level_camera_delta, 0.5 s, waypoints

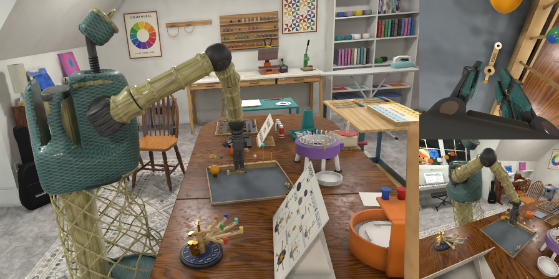R 105 732 1729, 0 100 0, -4 0 100, 38. Base. Camera 1560, -2 32 95, 100 8 0

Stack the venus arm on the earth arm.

R501540501499501499500 B500500500
